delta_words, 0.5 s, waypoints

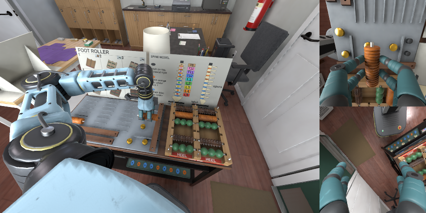R 397 287 -22, 0 100 0, -74 0 67, 112, tips 19 -66 131, 19 66 131, -19 66 131, -19 -66 131. L -58 446 333, -1 100 0, 16 0 99, 28, tips 19 21 131, 19 -23 131, -19 -23 131, -19 21 131. Base. Head 33 49. Camera 550, 0 75 66, 100 0 0

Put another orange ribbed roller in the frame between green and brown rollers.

R right 0 tipaway 0i500500500 L right 153 down 3 near 37 tipaway 0 close 15t500490497i500518494m500517494r500485495 B500500500
